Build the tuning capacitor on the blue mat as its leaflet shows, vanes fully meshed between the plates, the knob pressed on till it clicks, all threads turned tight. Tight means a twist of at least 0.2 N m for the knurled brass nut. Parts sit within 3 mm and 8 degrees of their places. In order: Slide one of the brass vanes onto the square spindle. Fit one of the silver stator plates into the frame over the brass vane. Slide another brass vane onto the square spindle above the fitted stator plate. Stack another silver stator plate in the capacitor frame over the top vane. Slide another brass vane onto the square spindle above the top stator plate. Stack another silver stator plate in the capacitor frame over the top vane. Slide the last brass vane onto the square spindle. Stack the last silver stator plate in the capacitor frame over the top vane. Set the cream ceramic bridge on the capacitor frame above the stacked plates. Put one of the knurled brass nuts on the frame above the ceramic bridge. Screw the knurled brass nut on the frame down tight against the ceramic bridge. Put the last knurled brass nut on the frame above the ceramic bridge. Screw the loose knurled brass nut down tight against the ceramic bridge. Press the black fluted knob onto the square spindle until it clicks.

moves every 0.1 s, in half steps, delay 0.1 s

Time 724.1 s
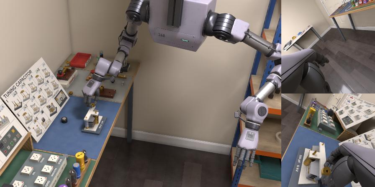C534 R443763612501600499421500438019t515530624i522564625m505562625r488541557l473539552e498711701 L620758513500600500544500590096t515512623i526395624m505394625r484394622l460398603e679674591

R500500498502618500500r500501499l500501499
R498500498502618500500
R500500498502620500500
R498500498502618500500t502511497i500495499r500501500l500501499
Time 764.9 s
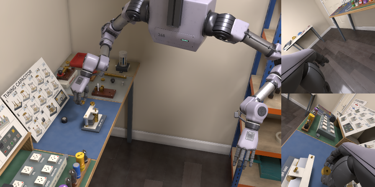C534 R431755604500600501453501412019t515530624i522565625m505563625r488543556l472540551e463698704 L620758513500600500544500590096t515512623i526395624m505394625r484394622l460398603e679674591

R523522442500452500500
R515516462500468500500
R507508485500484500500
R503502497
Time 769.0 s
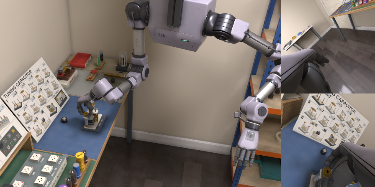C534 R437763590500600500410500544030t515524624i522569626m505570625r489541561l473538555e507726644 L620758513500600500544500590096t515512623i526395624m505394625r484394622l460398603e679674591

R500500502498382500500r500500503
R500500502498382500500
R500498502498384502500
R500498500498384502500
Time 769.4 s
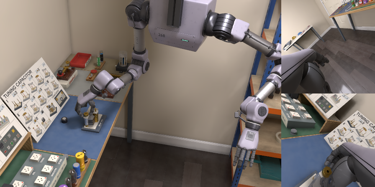C534 R437763590501600501406501467030t515524624i522569626m505569625r489540566l473538559e506726665 L620758513500600500544500590096t515512623i526395624m505394625r484394622l460398603e679674591

R500498500498382500500
R500498500498384498500
R500498500498382498500
R500498502498384498500
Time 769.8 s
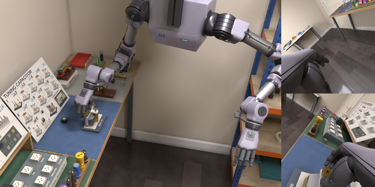C534 R437763590499600501461501408030t515524624i522569626m505569625r489540566l473538559e482718685 L620758513500600500544500590096t515512623i526395624m505394625r484394622l460398603e679674591

R500498502498384498500
R500498502498382498500
R498498500500384498500
R500498498500390498500t500502501i500496500m500497500
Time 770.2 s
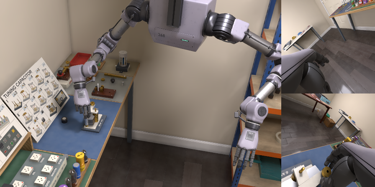C534 R437763591499600500541501409030t515524624i522569626m505569625r489540566l473538559e457707685 L620758513500600500544500590096t515512623i526395624m505394625r484394622l460398603e679674591

R500496498499410496500t500504501i500495500m500495500
R500498500501440496500t500505500m500495500
Rt500504499i500497499m500498499
R500500500502506500500i500499500m500499500
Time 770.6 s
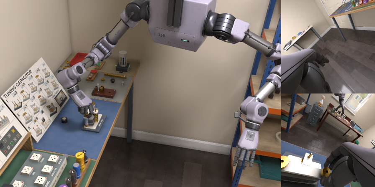C534 R437763590500600499587500451023t515527625i522565626m505565626r489540566l473538559e453710670 L620758513500600500544500590096t515512623i526395624m505394625r484394622l460398603e679674591

R502500500500538500500t500503500
R500500500500566500500t500504499i500498499m500499500
R500500500500592500500t501510498i500495499m500496499r500500498l500500499
R502500500500610500500t501511497i500494498m500495498r500500497l500500497
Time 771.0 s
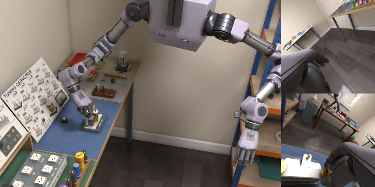C534 R437763590500600501569501428021t515528625i522564625m505564625r489540566l473538559e454707680 L620758513500600500544500590096t515512623i526395624m505394625r484394622l460398603e679674591

R502500498498616500500t501509497m500496498
R502500498498618500500t502507499m500497499r500500497
R502498498498618502500t502506499i500496499r500500497l500500498
R500498498500618502500t502509498i500494499m500497499l500500498
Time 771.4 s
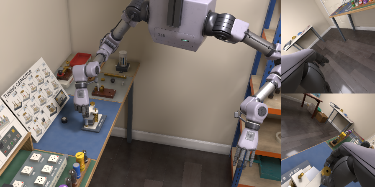C534 R437763590501600501505501400019t514529624i522563625m505563625r489540563l473538556e465710689 L620758513500600500544500590096t515512623i526395624m505394625r484394622l460398603e679674591

R500500498500616502500t502508498i500496499r500500497l500500498
R500500498500618502500t502506499m500498499r500501497l500501498
R500500498502618502500t502504499i500497499r500501498
R500500498502620500500m500499500r500501500
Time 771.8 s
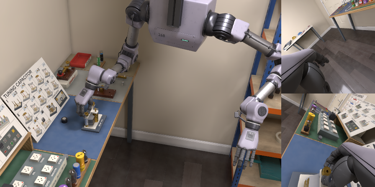C534 R437763590501600500430500428019t514529624i522564625m505563625r489540559l473538554e494722678 L620758513500600500544500590096t515512623i526395624m505394625r484394622l460398603e679674591

R500500498502620500500t501503500i500498500r500501502l500500501
R498500498502618502500m500499500r500500503l500499502
R500500498502620500500t501502500
R500500498502610500500i500499500r500500501l500500501
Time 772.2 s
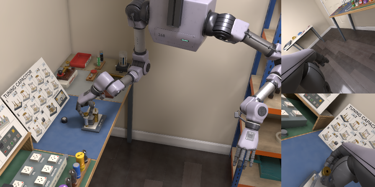C534 R437763590501600499400501504020t515528625i522564626m505563625r488541560l473539554e508726655 L620758513500600500544500590096t515512623i526395624m505394625r484394622l460398603e679674591

R500500500504590501500t500500499i500500499m500499500r500500499l500501499
R500500500504562501500i500501500m500500499r500500498
R500500500502532498500t500499500m500501500
Rt500499500i500501500
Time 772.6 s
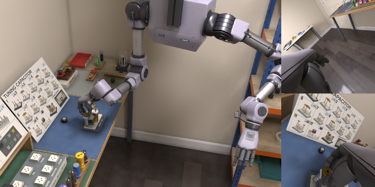C534 R436763590500600500422500563022t514528624i522565625m505564626r488541560l473539554e504726640 L620758513500600500544500590096t515512623i526395624m505394625r484394622l460398603e679674591

Rt500498500i500501500m500501500
Rt500496500i500504500m500504500
hold
Rt500498500i500504500r500500502l500499501
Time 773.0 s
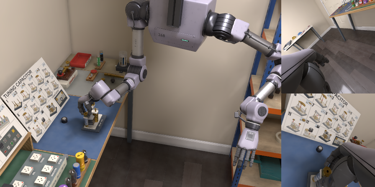C534 R437763590500600500425500566026t514525624i522566626m505566625r488541559l473539554e503726638 L620758513500600500544500590096t515512623i526395624m505394625r484394622l460398603e679674591

R500500502500498500500t501500500i500502500r500499504l500499503
R501498504500494500500r500499505l500499504
R501498504500482502500r500499504l500499504
R502500502500460502500i500499500r500500503
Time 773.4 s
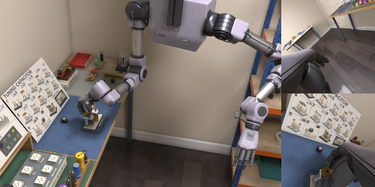C534 R437763590500600500424500565031t515524624i523570626m505569626r489540563l473538557e503726639 L620758513500600500544500590096t515512623i526395624m505394625r484394622l460398603e679674591

R502502500500434500500
R502502500500408498500l500500501
R500500502500392500500
R500498502498384502500
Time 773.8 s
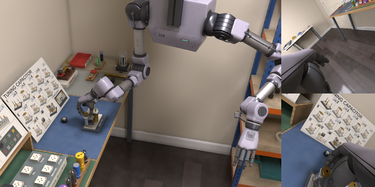C534 R437763590501600500404501527030t515524624i522569626m505569626r489540565l473537559e508726649 L620758513500600500544500590096t515512623i526395624m505394625r484394622l460398603e679674591

R500498502498384502500
R500498500498382500500
R500498500498382500500
R500498500498384500500
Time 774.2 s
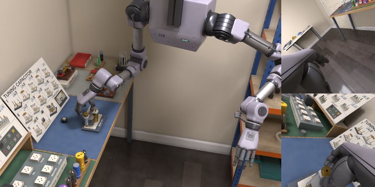C534 R437763591500600501415500447030t515524624i522569626m505569626r489540566l473538560e502725671 L620758513500600500544500590096t515512623i526395624m505394625r484394622l460398603e679674591

R500500500498382500500
R500500500498382498500
R500498502500384498500
R498498502500382498500
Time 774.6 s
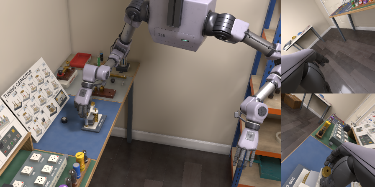C534 R437763591499600501481500402030t515524624i522569626m505569626r489540566l473538560e474714688 L620758513500600500544500590096t515512623i526395624m505394625r484394622l460398603e679674591

R498498502501382496500
R498498500501382496500
R500496498499392496500t500503500i500496500m500497500
R500498498499410496500t500505500i500495500m500495500
